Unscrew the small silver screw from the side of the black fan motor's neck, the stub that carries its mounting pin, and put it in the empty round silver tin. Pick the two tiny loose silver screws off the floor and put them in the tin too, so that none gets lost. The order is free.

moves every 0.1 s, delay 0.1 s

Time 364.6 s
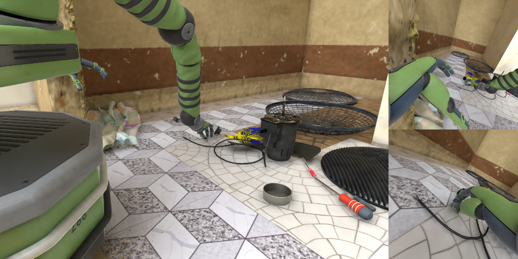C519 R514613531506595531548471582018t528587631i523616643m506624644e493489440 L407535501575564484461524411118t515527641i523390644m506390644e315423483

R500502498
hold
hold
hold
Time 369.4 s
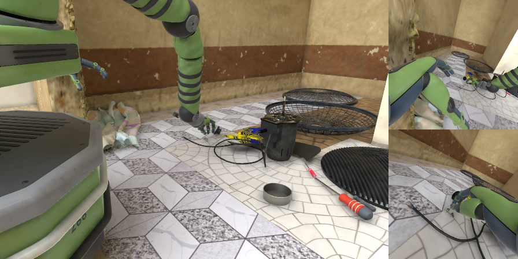C519 R515608532505594533558470576016t528585632i523607644m506624644e495483441 L407535501575564484461524411118t515527641i523390644m506390644e315423483

R503494505499523509500
R503494505499523509500
R502494505499523510500
R503494505498523510500
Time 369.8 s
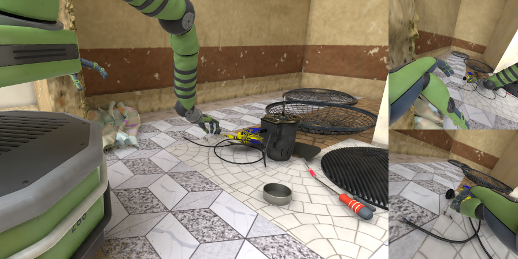C519 R515606533503595532574476563016t528585632i523607644m506624644e492482444 L408535501575564484461524411118t515527641i523390644m506390644e315423483

R502494506498523510500
R502494506498523510500
R502494505499523510500
R503494505499522509500
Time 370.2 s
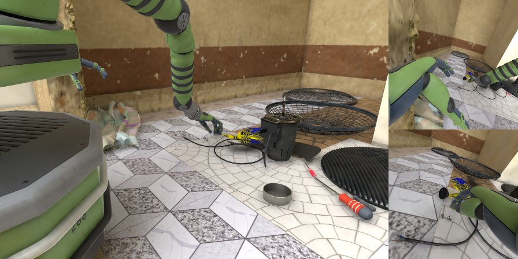C519 R516605535500596530591487540016t528585632i523607644m506624644e489482446 L407535501575564484461524411118t515527641i523390644m506390644e315423483

R503494504499520509500
R501496503499516507500
R501497502499512506500
hold
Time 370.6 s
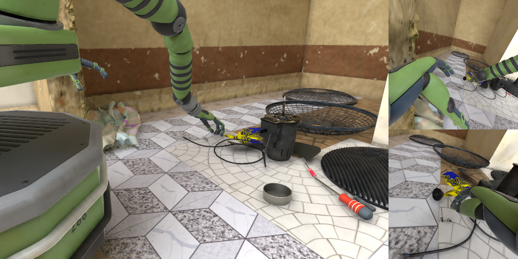C519 R517603536497596529598497519016t528585632i523607644m506624644e486483447 L407535501575564484461524411118t515527641i523390644m506390644e315423483

R500498501500504502500
R500498500
hold
hold
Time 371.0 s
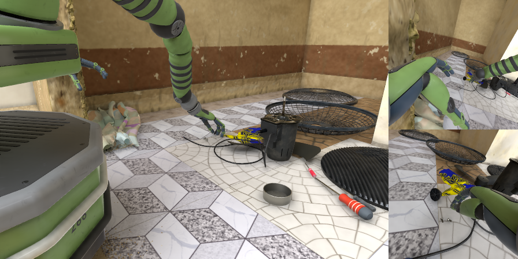C519 R517603536496596529599500513016t528585632i523607644m506624644e486484447 L407535501575564484461524411118t515527641i523390644m506390644e315423483

hold
hold
Rt497473512i500486501m500516495
Rt497469514i501480502m499518494
Ri500480501m499516494
